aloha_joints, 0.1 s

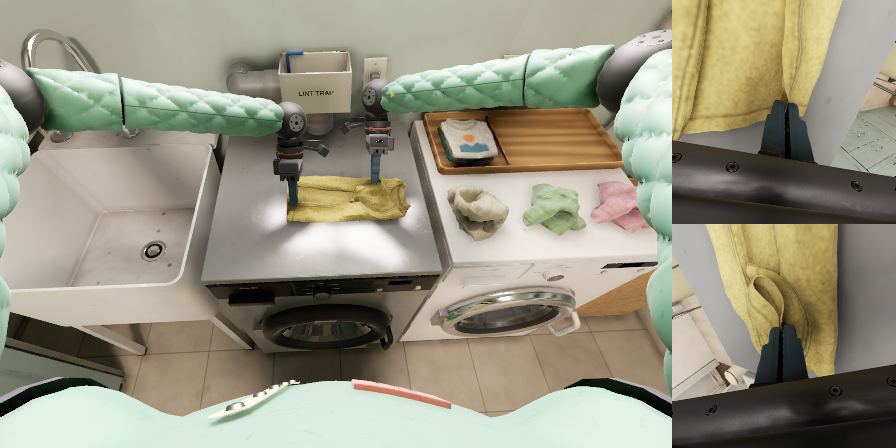R joints 84 27 -113 82 -64 85 -42, 733 -107 54, -58 0 -82, 82 0 -58, 2. L joints 81 33 -111 94 108 -80 -34, 666 115 36, -52 0 -86, -86 0 52, 2. Torso joints 826. Base. Head 0 56. Camera 139 0 722, 55 0 -84, 0 -100 0
[1.413, 0.574, -1.933, 1.638, 1.877, -1.401, -0.585, 0.02, 1.462, 0.472, -1.977, 1.426, -1.109, 1.484, -0.733, 0.02, 0.826, 0.000, 0.000, 0.000, 0.001, 0.977]

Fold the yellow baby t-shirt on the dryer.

[1.384, 0.549, -1.921, 1.563, 1.955, -1.474, -0.638, 0.00, 1.440, 0.448, -1.976, 1.370, -1.079, 1.527, -0.758, 0.00, 0.826, 0.000, 0.000, 0.000, 0.001, 0.977]
